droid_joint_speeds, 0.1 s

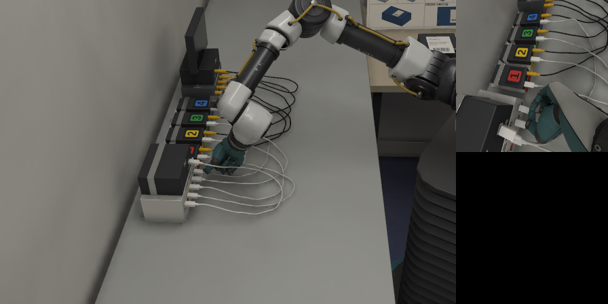R joints -16 123 89 -94 62 9, 487 -568 891, 67 -35 -66, -74 -43 -52, 0, tips 18 39 106, 20 49 106, 7 43 66, -9 40 58, -21 40 53. Torso joints 193. Base. Camera 1272 212 1815, -59 -52 -62, -61 79 -8

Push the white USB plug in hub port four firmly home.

[-0.05, 0.01, -0.08, 0.05, -0.04, -0.07, 1.00, 0.000, 0.000, 0.000, 0.000, 0.000, 0.000, 0.000, 0.000, -0.010, 0.000, 0.000, 0.000, 0.000, 0.000, 0.000, 0.000, 0.000, 0.000, 0.00]
